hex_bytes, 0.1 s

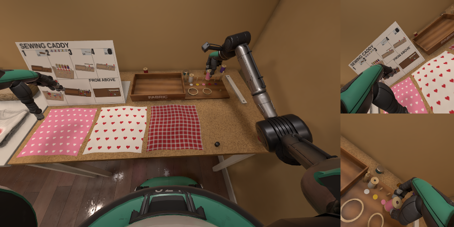R 217 379 539, 0 100 -1, -4 1 100, 20, tips 14 25 124, 24 61 126, 6 60 125, -10 43 56, -22 41 51. L -383 278 241, -1 100 0, 4 0 -100, 96, tips 15 12 123, 21 -106 124, 4 -106 125, -13 -107 122, -28 -104 102. Base. Camera 1297, 0 82 57, 100 0 0

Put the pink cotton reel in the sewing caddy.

80A8AC82F800800800F0C800800800800800800800800800800800800800800800800800800800800800000800800800800800800800800800800800800800800800800800800
